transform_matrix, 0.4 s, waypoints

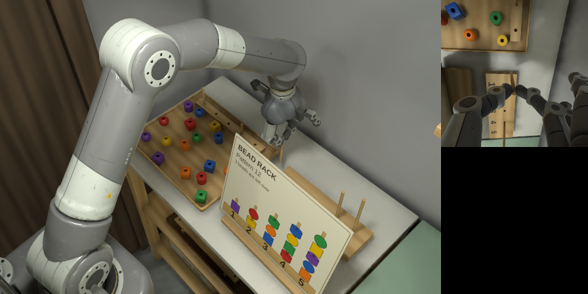R 674 -24 164, 9 -1 -100, 99 -12 9, 3, tips 0 -16 175, 30 100 174, 0 10 178, -30 99 175. Base. Camera -20 -485 1116, 45 46 -77, 67 -74 -5
matrix: 0.118 0.989 0.087 0.674 0.993 -0.118 -0.009 -0.024 0.001 0.088 -0.996 0.164; gripper: 0.003; thumb: 0.000 -0.016 0.175; index: 0.030 0.100 0.174; middle: 0.000 0.010 0.178; ring: -0.030 0.099 0.175
base: 0.000 0.000 0.000

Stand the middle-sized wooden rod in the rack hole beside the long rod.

matrix: 0.119 0.989 0.083 0.650 0.993 -0.119 -0.010 -0.135 0.000 0.083 -0.997 0.172; gripper: 0.000; thumb: 0.000 -0.008 0.172; index: 0.030 0.095 0.176; middle: 0.000 -0.004 0.172; ring: -0.030 0.095 0.176
